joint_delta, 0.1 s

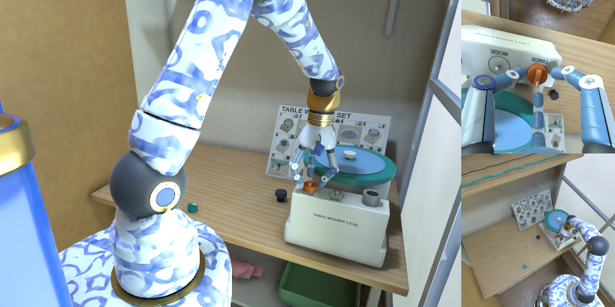R joints 26 25 2 105 1 51 -97, 466 -176 206, -1 3 -100, 30 95 3, 45, tips 0 -30 147, 27 15 146, -26 16 146. Torso joints 589. Base. Camera -246 -285 569, 83 40 -39, 43 -90 0

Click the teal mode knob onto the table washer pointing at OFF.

R477420506575515441553503t500499500i500501499m499501500 B500500500
